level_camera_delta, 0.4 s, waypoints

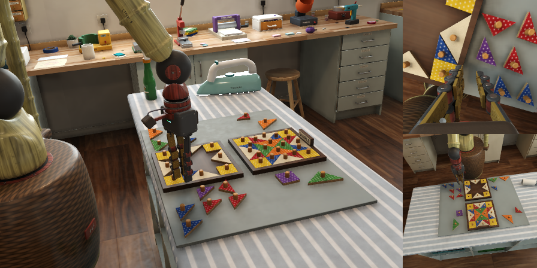R -81 525 914, 0 100 0, 57 0 -82, 23. Base. Camera 597, -3 42 91, 100 7 0

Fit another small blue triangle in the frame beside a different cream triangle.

R496507411499499500500 B500500500
